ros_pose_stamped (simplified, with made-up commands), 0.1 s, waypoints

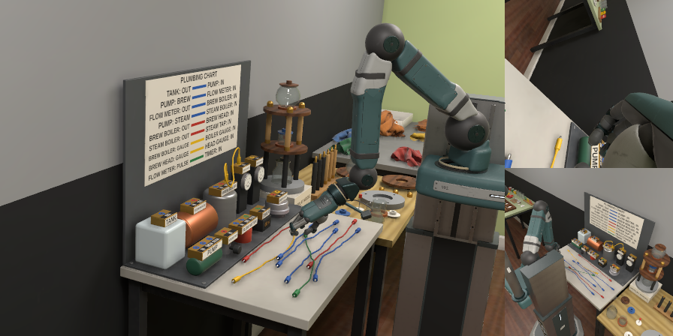R 283 -378 151, -14 -48 -87, 87 -47 12, 14, tips 17 27 107, 17 67 108, 7 44 74. Base. Camera 1779 71 777, -89 -36 -27, -39 92 6
pose: {position: {x: 0.2831, y: -0.3781, z: 0.1512}, orientation: {x: 0.838, y: 0.481, z: -0.187, w: 0.178}}
gripper: {position: 0.0136}
thumb: {thumb_x: 0.0174, thumb_y: 0.0270, thumb_z: 0.1067}
index: {index_x: 0.0175, index_y: 0.0674, index_z: 0.1078}
middle: {middle_x: 0.0066, middle_y: 0.0438, middle_z: 0.0742}
base: {forward: 0.0000, left: 0.0000, turn_left: 0.000}

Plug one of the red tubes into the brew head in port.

pose: {position: {x: 0.2838, y: -0.3773, z: 0.1513}, orientation: {x: 0.836, y: 0.482, z: -0.190, w: 0.181}}
gripper: {position: 0.0143}
thumb: {thumb_x: 0.0173, thumb_y: 0.0263, thumb_z: 0.1065}
index: {index_x: 0.0175, index_y: 0.0673, index_z: 0.1077}
base: {forward: -0.0627, left: 0.0001, turn_left: -0.004}
